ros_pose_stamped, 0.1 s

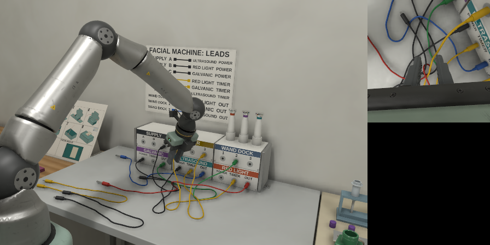R 587 -58 105, 12 39 -91, 96 -29 0, 24. Base. Camera -280 -630 509, 82 51 -25, 53 -84 4
pose: {position: {x: 0.5873, y: -0.0585, z: 0.1053}, orientation: {x: -0.785, y: -0.583, z: -0.167, w: 0.122}}
gripper: {position: 0.0242}
base: {forward: 0.0000, left: 0.0000, turn_left: 0.000}

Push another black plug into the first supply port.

pose: {position: {x: 0.5819, y: -0.0186, z: 0.1044}, orientation: {x: -0.739, y: -0.645, z: -0.150, w: 0.128}}
base: {forward: 0.0000, left: -0.0001, turn_left: 0.000}
